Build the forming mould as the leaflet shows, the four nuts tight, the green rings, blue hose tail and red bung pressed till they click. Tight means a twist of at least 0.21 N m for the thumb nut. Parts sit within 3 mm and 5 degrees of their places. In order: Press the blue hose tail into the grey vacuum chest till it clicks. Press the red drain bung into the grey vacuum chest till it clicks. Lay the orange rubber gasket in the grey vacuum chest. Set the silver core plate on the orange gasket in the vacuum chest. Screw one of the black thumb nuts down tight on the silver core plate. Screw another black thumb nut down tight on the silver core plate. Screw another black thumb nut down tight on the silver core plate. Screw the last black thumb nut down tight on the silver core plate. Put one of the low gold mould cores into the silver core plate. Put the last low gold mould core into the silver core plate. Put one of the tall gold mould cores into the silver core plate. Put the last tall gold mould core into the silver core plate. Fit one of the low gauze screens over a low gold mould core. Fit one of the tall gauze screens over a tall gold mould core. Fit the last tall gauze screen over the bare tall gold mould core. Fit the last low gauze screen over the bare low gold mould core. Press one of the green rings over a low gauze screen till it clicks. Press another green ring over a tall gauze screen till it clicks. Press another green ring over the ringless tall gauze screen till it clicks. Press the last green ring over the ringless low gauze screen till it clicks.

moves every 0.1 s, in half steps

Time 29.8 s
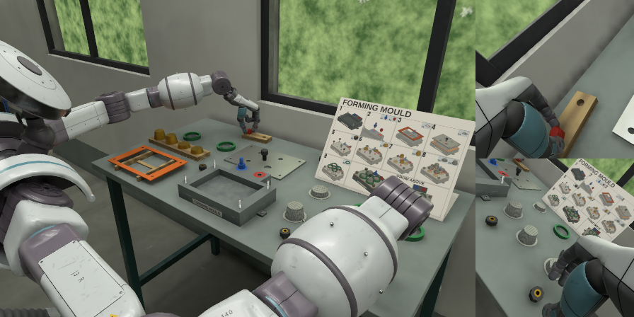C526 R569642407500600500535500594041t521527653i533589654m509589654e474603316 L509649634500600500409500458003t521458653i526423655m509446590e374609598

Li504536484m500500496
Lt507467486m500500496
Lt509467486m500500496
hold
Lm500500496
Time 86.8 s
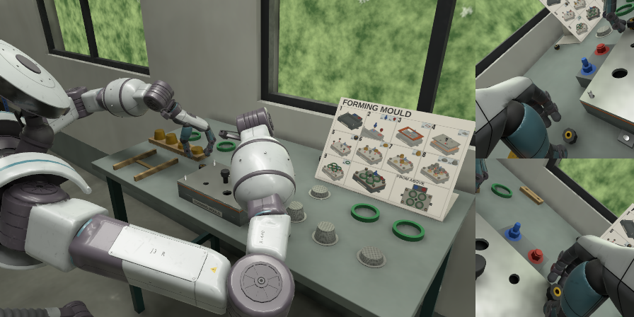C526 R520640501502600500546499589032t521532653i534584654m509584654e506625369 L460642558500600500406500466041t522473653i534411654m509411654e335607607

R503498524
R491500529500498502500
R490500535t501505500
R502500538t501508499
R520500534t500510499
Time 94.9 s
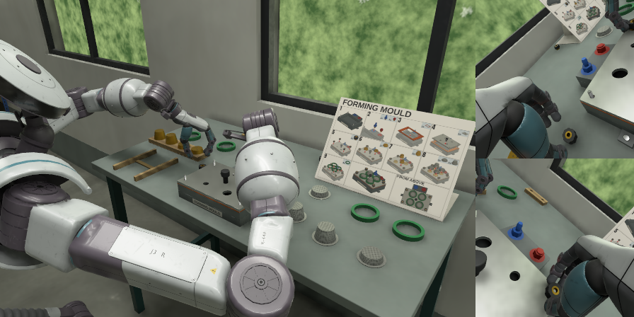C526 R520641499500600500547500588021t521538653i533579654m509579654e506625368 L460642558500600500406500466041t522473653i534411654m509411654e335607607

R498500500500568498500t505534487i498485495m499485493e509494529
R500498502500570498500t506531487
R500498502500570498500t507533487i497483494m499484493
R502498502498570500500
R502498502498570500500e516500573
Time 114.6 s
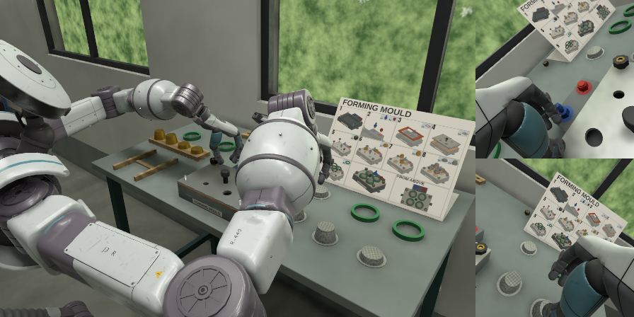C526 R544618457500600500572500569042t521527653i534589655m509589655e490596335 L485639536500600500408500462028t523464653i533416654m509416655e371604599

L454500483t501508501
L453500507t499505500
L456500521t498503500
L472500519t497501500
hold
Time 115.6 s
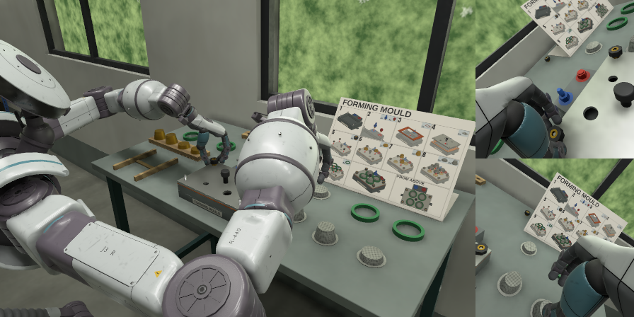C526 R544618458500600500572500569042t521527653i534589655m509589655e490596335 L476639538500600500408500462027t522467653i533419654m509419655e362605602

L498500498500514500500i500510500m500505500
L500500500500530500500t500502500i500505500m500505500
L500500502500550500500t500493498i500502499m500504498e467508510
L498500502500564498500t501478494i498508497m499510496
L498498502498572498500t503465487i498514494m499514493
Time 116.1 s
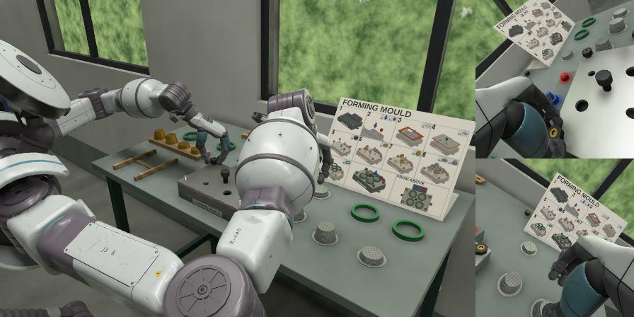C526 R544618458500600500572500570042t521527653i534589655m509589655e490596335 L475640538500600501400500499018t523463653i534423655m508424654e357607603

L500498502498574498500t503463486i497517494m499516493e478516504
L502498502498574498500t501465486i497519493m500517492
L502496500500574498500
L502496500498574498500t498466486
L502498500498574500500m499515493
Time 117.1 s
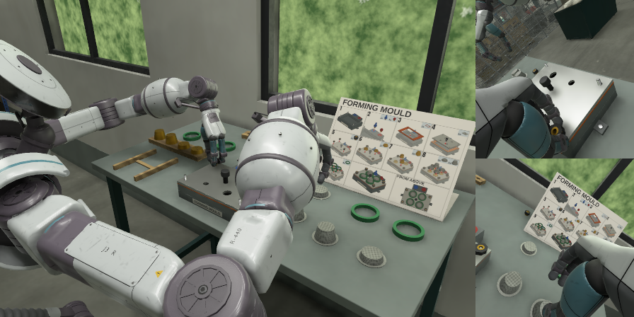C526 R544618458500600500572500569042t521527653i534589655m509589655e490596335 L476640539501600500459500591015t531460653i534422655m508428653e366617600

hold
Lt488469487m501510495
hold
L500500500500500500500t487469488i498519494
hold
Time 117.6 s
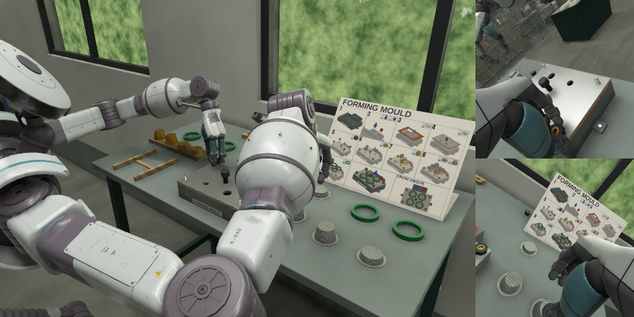C526 R544618458500600500572500569042t521527653i534589655m509589655e490596335 L476640539500600500460500592015t530461653i535422655m508428654e367617600

Lt485469487m500510495
hold
hold
Lt492481494i497511496m500506497
Lt499497499i499502499m500502499
Lt501500500i500499500m501500500
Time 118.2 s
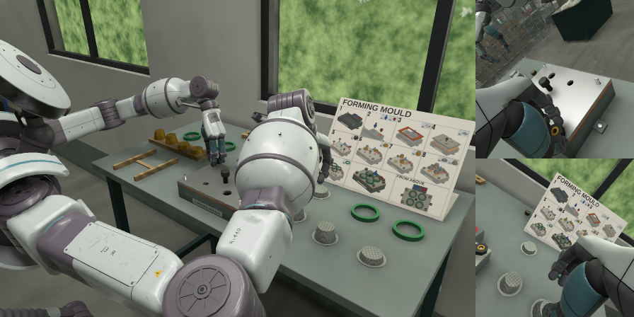C526 R544618458500600500572500569042t521527653i534589655m509589655e490596335 L476640539500600500460500591017t529461653i535422655m508427654e367617600

Lt501501500m500499500
L498500498
Lt499500500i500499500m500498500
Lt499503500i500496500m500495500
Lt495505499i499496499m501491500
Lt492505500m501490501
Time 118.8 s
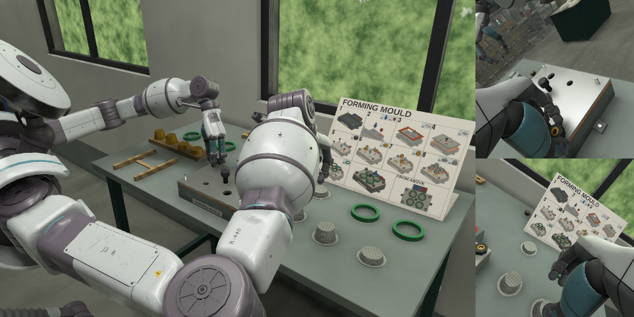C526 R544618458500600500572500569042t521527653i534589655m509589655e490596335 L476640538500600500461500592026t529466653i535417655m508421654e367617600

Lt493501500i499500500m501494501
Lm500499500
Lm500502500
hold
hold
R516496502 Lt499503500i500497500m500497500
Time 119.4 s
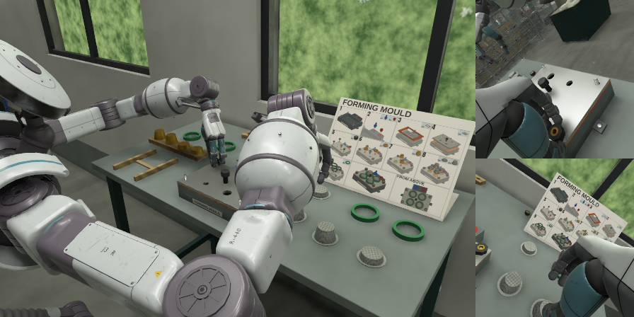C526 R544618457500600500572500569042t521527653i534589655m509589655e490596335 L475640538500600500461500592029t522467653i534417655m509418655e367617600

R537492506 L500496500m500496500
R563490509 L500480500
R580490511 L502460500
R582494511 L504444496
R572500510 L508440485500498500500t500501500i500499500m500499500
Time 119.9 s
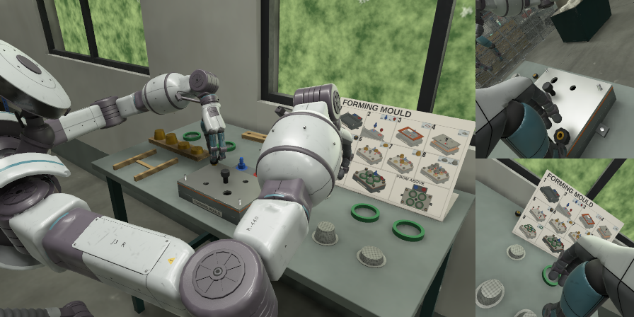C526 R559616460499600499572501570042t521527653i534589655m509589655e495595342 L476633538500600500461500592035t521470653i534414655m509414655e368614599

R549508507 L526450459500492500500t500503500i500496500m500497500e535466488
R529512505 L543464433500488500500e550466480
R514512500 L558476409500484500500e567472470
L565486396500480500500e571476466
L569494392500476500500e572478462
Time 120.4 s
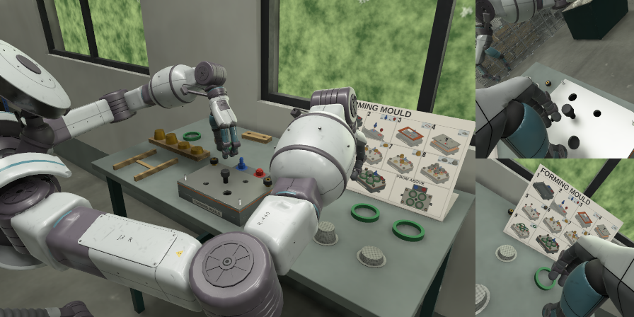C526 R567618461500600499572501569042t521527653i534589655m509589655e497596346 L487624521499600500450500587041t521473653i534411655m509411655e382607594

L567498392500472498500e568476460
L567502392498470498500e568474456
L567506392498470498500
L569512392500468498500
L568516390500468498500e570476442
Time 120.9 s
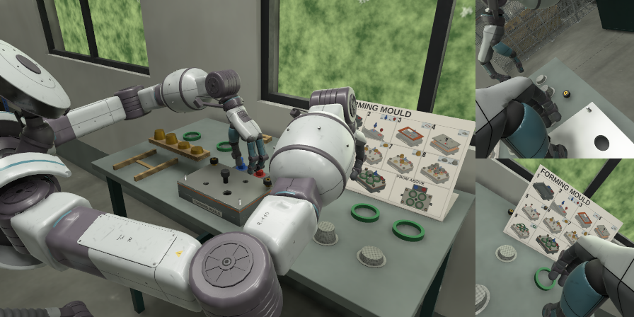C526 R566618461500600499572500569042t521527653i534589655m509589655e497596346 L504625494499600500430499571041t521473653i534411655m509411655e401600581

L566518390500470498500e573474434
Re498494496 L567524394500472498500e571480430
L565532394500474498500e570488424
L562538401500478496500e562496427
L551546416500482496500e551506436
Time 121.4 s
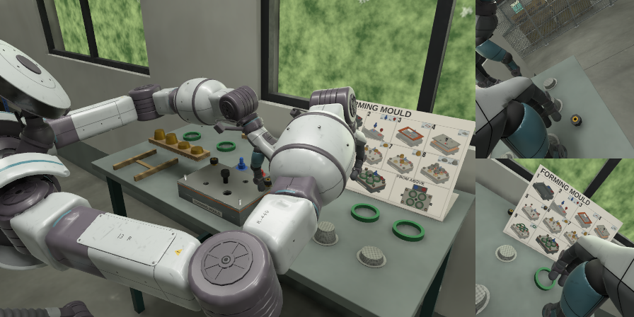C526 R566618461500600500572500569042t521527653i534589655m509589655e497595345 L521632467499600500415499552041t521473653i534410655m509411655e420595562

L539550437500486498500e539512449
L526546461500490498500
L512536481500494498500
L503520494
hold
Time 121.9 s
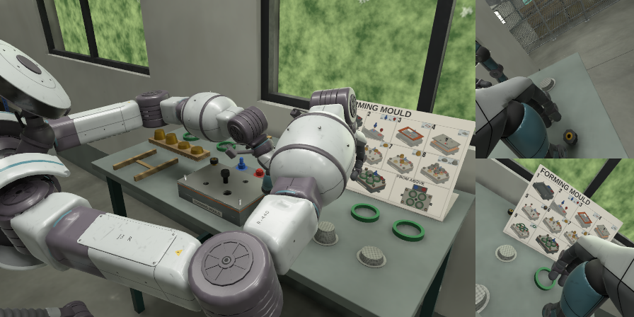C526 R567618461500600500572500569042t521527653i534589655m509589655e497595345 L527641457500600500411500545041t521473653i534410655m509411655e426598554

hold
hold
L502516496
L503532490500498500500
L504542485
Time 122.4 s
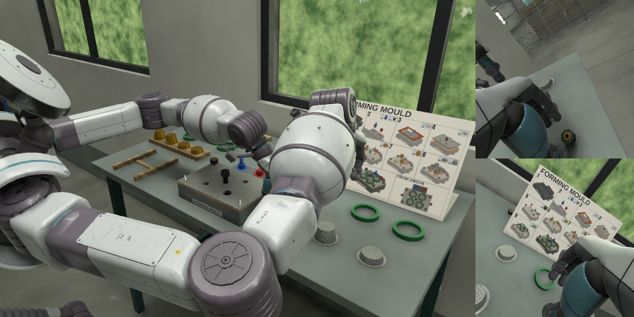C526 R566618461500600500572500569042t521527653i534589655m509589655e497595345 L527644456500600500411500545041t521473653i534410655m509411655e426600554

L504542485500498500500
L501542490e504516496
L500538496
L500530500
L500524500
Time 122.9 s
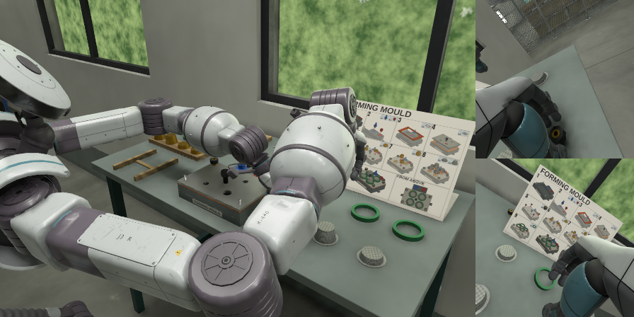C526 R566618461500600500572500569042t521527653i534589655m509589655e497595345 L528654454500600500410500544041t521473653i534410655m509411655e427605553

L500514500
hold
hold
Lt500498500i500503500m500502500
Lt500494500i500506500m500505500
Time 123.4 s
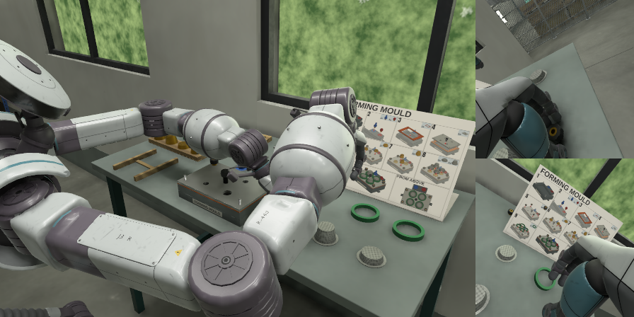C526 R566618461500600500572500569042t521527653i534589655m509589655e497595345 L528656454500600500410500544039t521472653i534412655m509412655e427606553

Lt500495500m500505500
Lt500496500i500506500m500505500
Lt500496500i500506500m500505500
Li500506500m500505500
Lt500496500i500506500m500505500
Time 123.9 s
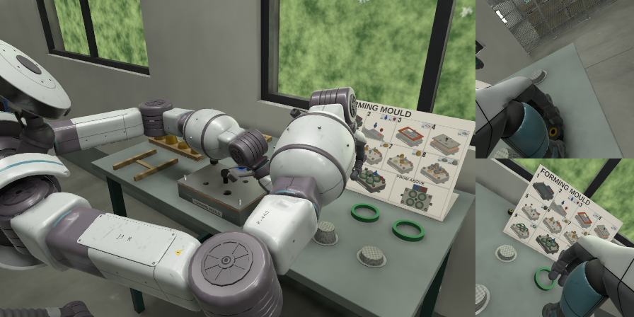C526 R566618461500600500572500569042t521527653i534589655m509589655e497595345 L528656454500600500410500544024t521465653i534421655m509420655e427606553

Lt500496500i500506500m500505500
Lt500501500i499501500m500505500
Lt501493498i499505498m500503498
Lt502478493i498511496m499508495
Lt503472491i498513496m499510495
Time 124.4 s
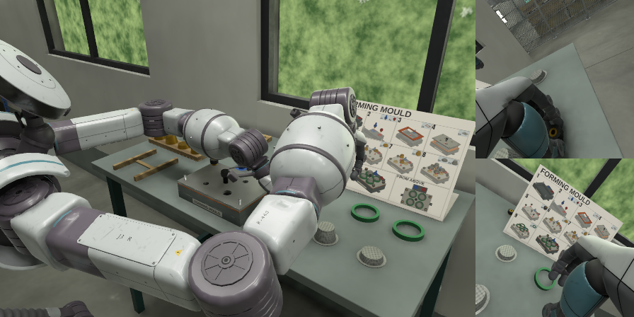C526 R566618461500600500572500569042t521527653i534589655m509589655e497595345 L528656454500600500410500544018t521463653i534425655m509424654e427606553

Li498512496
Li497514495m500511496
Lt503475492i497515495
Lt503474491m500512495
hold
L500496500
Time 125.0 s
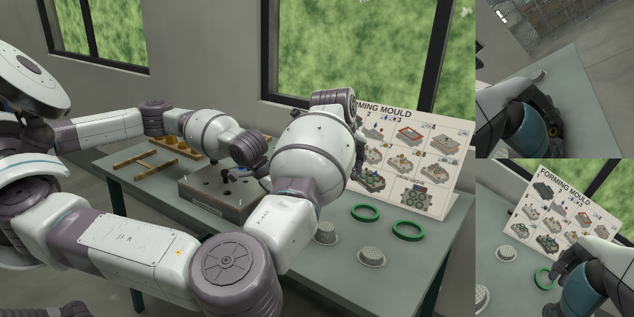C526 R566618461500600500572500569042t521527653i534589655m509589655e497595345 L528656454500600500410500544017t521462653i534424655m509424654e427606553

L500480500
L496456502
L483428514500498500500e491458513
L463414528e475448533
L439414549500498500500t503472490i497516494m499513495e456452557
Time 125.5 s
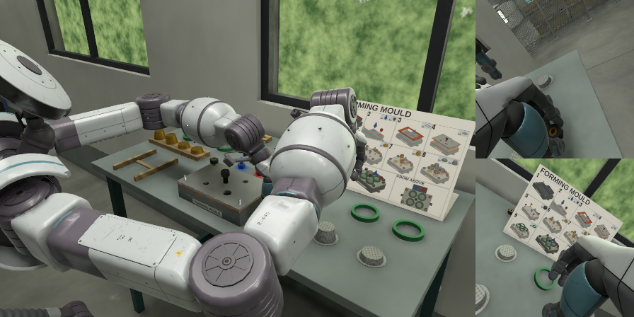C526 R567618461500600500572500569042t521527653i534589655m509589655e497595345 L524643457501600500410501543017t521462653i534424655m509424654e425599556

L417428565t504468488i497518493m499514494e438460575
L404446577500496502500t504466486i497519492m499516493e425472585
L400456581e417478586
L396470582500496502500e411488584
L396476582500496502500i496518493e403490583
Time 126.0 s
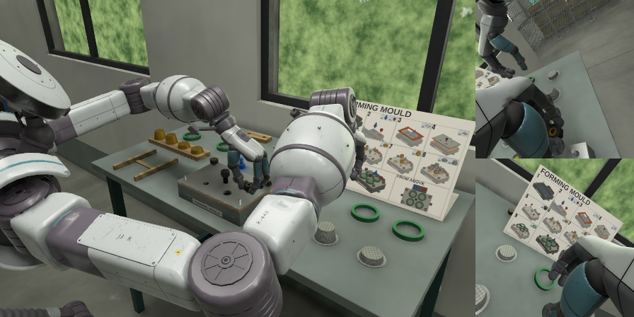C526 R566618461500600500572500569042t521527653i534589655m509589655e497595345 L501629475501600500409501541016t521461652i535425654m508424654e405592577

L395484584500496504500e398494578
L393488584500496504500e393496572
L393494584500496504500e387502569
L395500584500496502500e382512563
L396506582e376514558
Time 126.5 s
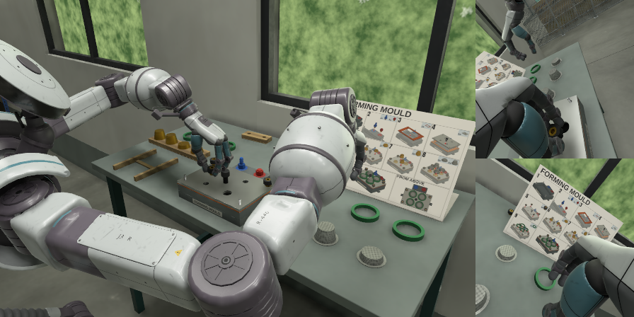C526 R566618461500600500572500569042t521527653i534589655m509589655e497595345 L474626497502600500407501537016t521461652i535425654m508424654e377592596

L402514577500498504500e379518550
L417518565500498504500e395516536
L433524552e412516526
L458526535
L476526521
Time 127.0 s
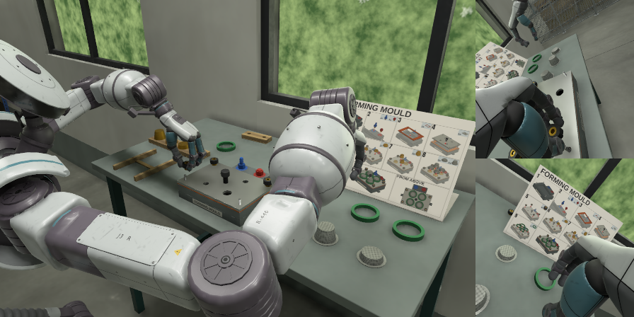C526 R566618461500600500572500569042t521527653i534589655m509589655e497595345 L454631512501600500407501536016t521461652i535425654m508424654e351596604

L491518509
L496508502
hold
hold
L500500500500498500500
L498504500
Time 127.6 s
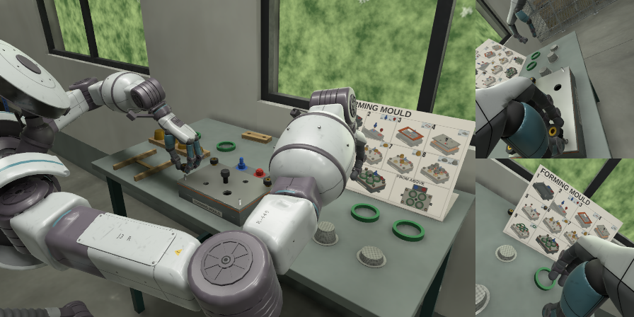C526 R566618461500600500572500569042t521527653i534589655m509589655e497595345 L453633513500600500407500536016t521461652i535425654m508424654e349598605

L496508500
L496510500498502498500
L496508500
L496508500t505467487i495519493
L498508500
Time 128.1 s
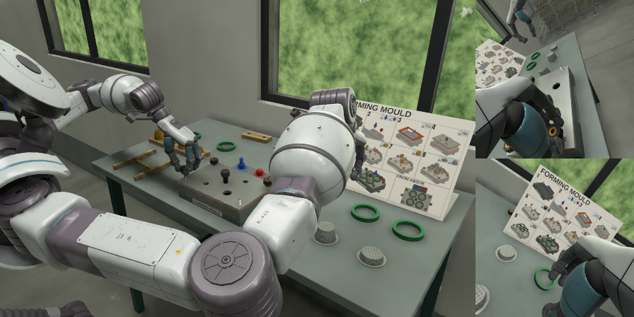C526 R566618461500600500572500569042t521527653i534589655m509589655e497595345 L452635513501600499407501536016t521461652i535425654m508424654e348599605

L500510500
L502510500
L500510500
L500512500
L500512500
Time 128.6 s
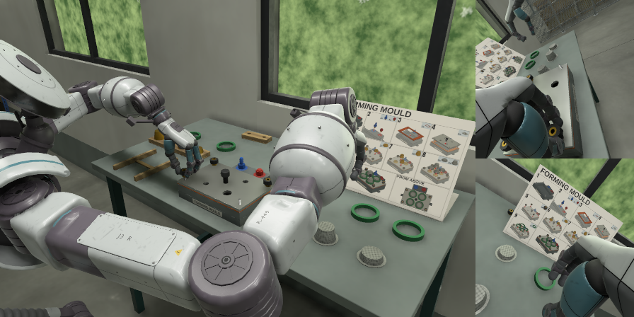C526 R567618461500600500572500569042t521527653i534589655m509589655e497595345 L452638513501600499407501536017t521461652i533424655m508424654e347601605

L498512500
L498510500
L500510500
hold
L500500500
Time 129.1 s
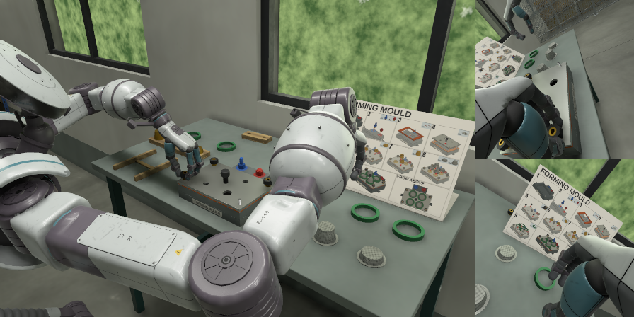C526 R566618461500600500572500569042t521527653i534589655m509589655e497595345 L452640513501600499407502536017t521461652i533424655m508424654e347602605

L498500500
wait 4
L498500500500502500500
L498500500500514500500t504468487m500515493
L498500500500528500500t503469488
L498500502500538500500
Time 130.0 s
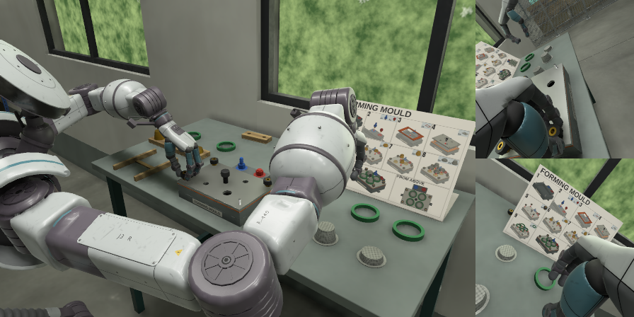C526 R567618461500600500572500569042t521527653i534589655m509589655e497595345 L452640513501600499411502545017t521461652i533424655m508424654e347604605

L498500502500538500500t502476492i498515495m500511495
L498500500500524500500t501492498i499505499m500504499
L498500500500510500500t500501500i499500500m499500500
Li499499500m499500500
Lt500501500m500500499
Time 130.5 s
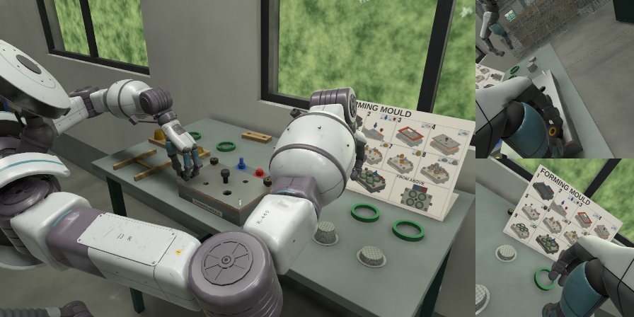C526 R567618461500600500572500569042t521527653i534589655m509589655e497595345 L452640513501600498420502560021t521463653i533422655m508422655e347606605

Li500500499m501499500
L500500500t500503500i500498500m501497500
Lt500506500i500493499m501494500
Li500493499m501493499
Lt500502501i500496500m501495500
L502500500m500499500
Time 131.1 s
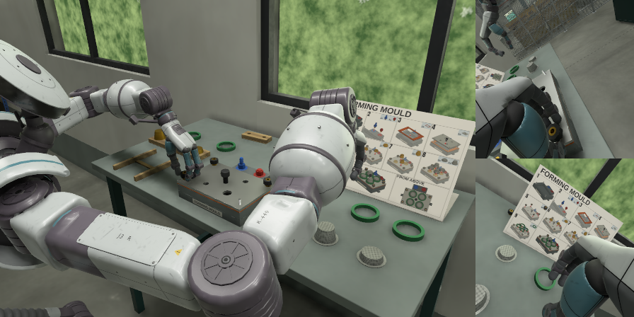C526 R566618461500600500572500569042t521527653i534589655m509589655e497595345 L452640513501600499420502560034t521469653i533414654m509414654e347606605

L510498495502500500500i500501500
L517496490502500502500m500502500
L526496497i500501500e526488495
L533500508
L537500504500498500500
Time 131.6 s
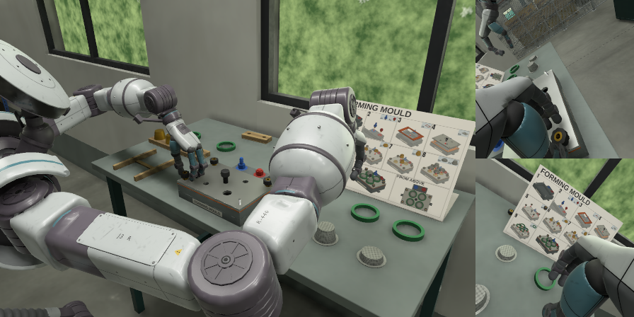C526 R566618461500600500572500569042t521527653i534589655m509589655e497595345 L456639513500600500420500560038t522474654i533415655m509416654e352604604

L537502490t500493498
L529500475t501491498
L518500464t503490498
L498498460500498498500t506490499
L480500462t509493499
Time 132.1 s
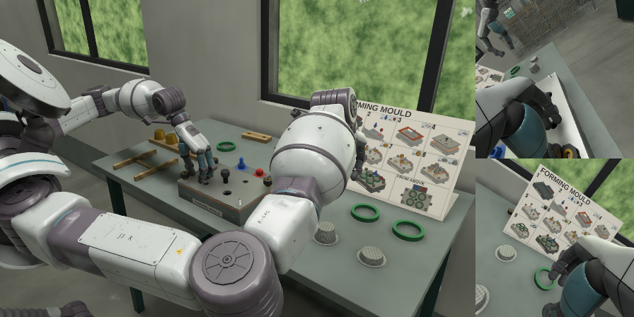C526 R567618461500600499572500569042t521527653i534589655m509589655e497595345 L463639508500600500420500560028t515464652i533416655m509416654e360604602

L465500474500496500500t510499500e490490503
L459502490t509505502
L463502512t505508502
L471502525500498500500t502509502
L486502536t499508502
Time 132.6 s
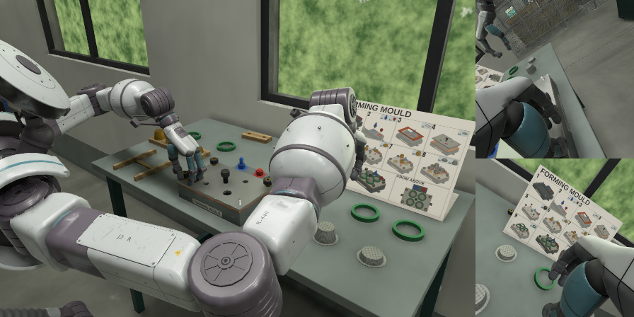C526 R566618461500600500572500569042t521527653i534589655m509589655e497595345 L454639507500600500419500558027t528463652i533416655m509416654e355603604

L500502538500498500500t496508502
L518502534500498500500t493506501
L531502527500498500500t491503500
L539502510t491499499e525496493
L537500492t493495499e531490493
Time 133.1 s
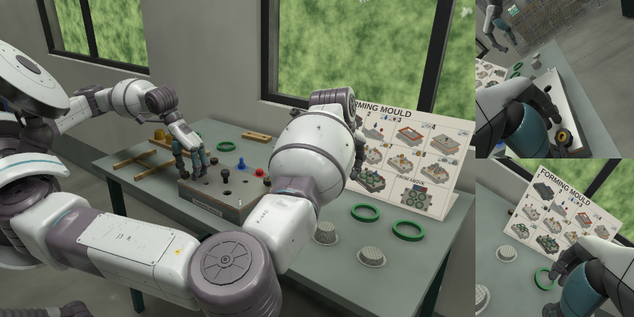C526 R566618461500600500572500569042t521527653i534589655m509589655e497595345 L458639513500600500418500557040t521476654i533416655m509416654e353604604

L529500475500498500500t497492499
L516500464t500491499
L500500462t504490499
L484498464t509491500
L469500473500498500500t513495501
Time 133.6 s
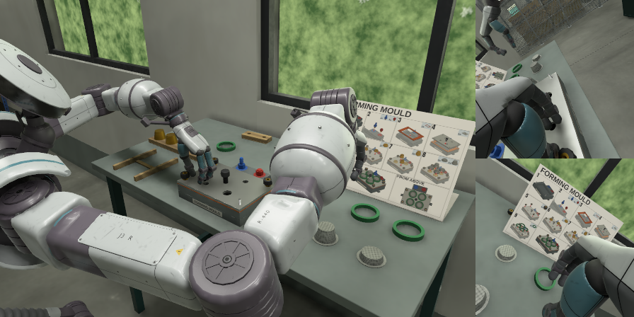C526 R567618461500600499572500569042t521527653i534589655m509589655e497595345 L462639507500600500418500557026t512462651i533416655m509416654e361603602

L458502486500496500500t513502502
L458504507t510508502
L466502524t505511502
L484502536t501512502
L500502540500498500500t497510501
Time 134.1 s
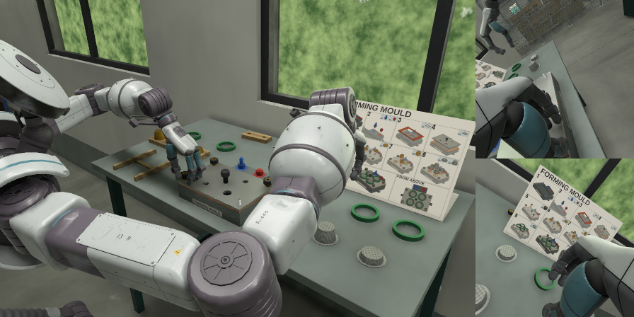C526 R566618461500600500572500570042t521527653i534589655m509589655e497595345 L454639508500600500417500555029t529465653i533416655m509416654e353603604

L518502536t495508501e486498504
L529502527500498500500t493504500
L537500510t492499500
L538500494500498500500t493495499
L532500478t495492499
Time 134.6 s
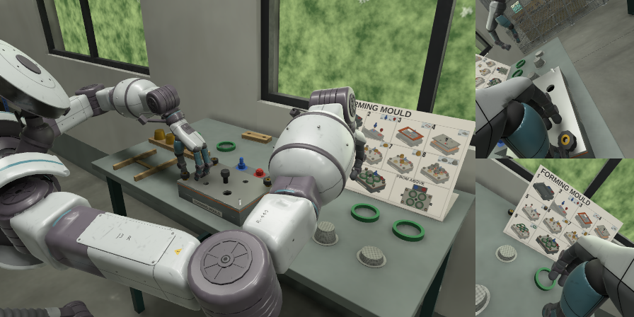C526 R566618461500600499572500569042t521527653i534589655m509589655e497595345 L460639513499600500416500554042t520478654i533416655m509416654e355603604

L520500466t499489499
L502500460500498498500t503488499
L485500459t507489499
L468500469t512493500e494488501
L458500483500498500500t512501501e479492506
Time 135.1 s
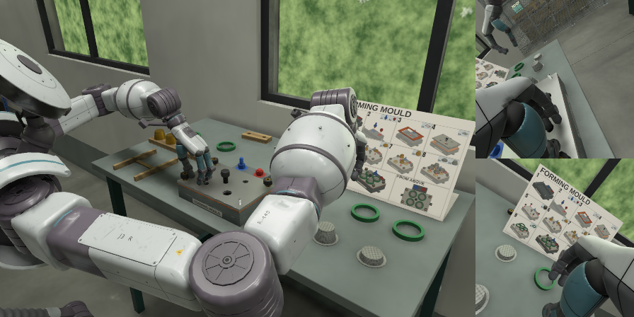C526 R567618461500600500572500569042t521527653i534589655m509589655e497595345 L461639505500600500416500554022t516458651i533416655m509416654e360602602

L456502507500496500500t510507502e463498510
L464504524t505509502e455506513
L482502538t501509502e457506511
L499500542498498500500t498508502e465504508
L516502538t495507501
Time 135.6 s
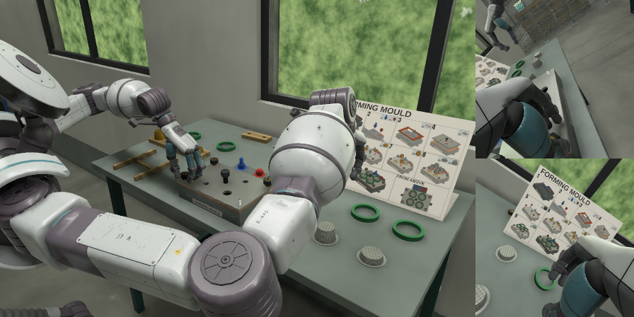C526 R566618461500600500572500569042t521527653i534589655m509589655e497595345 L454639510500600500414500552032t529468654i533416655m509416654e351603605

L532502531500498500500t493503500
L542502514t493500499
L546500495t494496499
L537500474t497494499
L524500461500498500500t499493499
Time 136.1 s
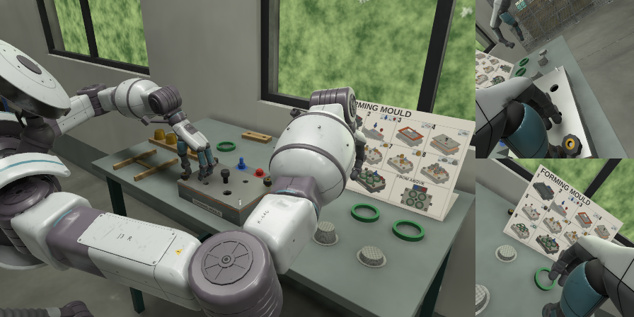C526 R567618461500600499572500569042t521527653i534589655m509589655e497595345 L463639513500600500414500551038t518474653i533416655m509416654e357603603

L503500455t502493500
L483500456t505494500e519488492
L464500466500498500500t508498501
L454500483t509503501
L453502507t507506502
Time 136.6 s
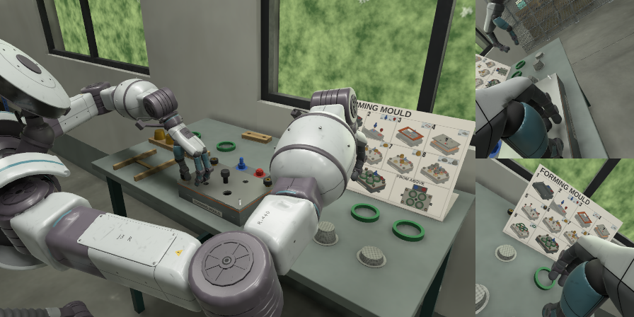C526 R567618460500600500572500569042t521527653i534589655m509589655e497595345 L459639504500600500413500550026t521462652i533416655m509416654e360601602

L461502526500498498500t504506501
L478502541500498500500t500506501
L497502545500498500500t498504500
L519500540t497502500e482498504
L533500529500498500500t496501500
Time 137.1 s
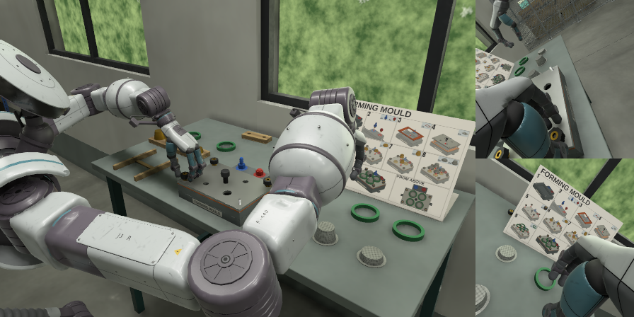C526 R566618461500600500572500569042t521527653i534589655m509589655e497595345 L454640513500600500413500549034t524471654i533416655m509416654e349603605

L544500513t497499500
L544502495t497496499
L537502474500498500500t499496499
L524500461t501495499
L503500453500498500500t502497499
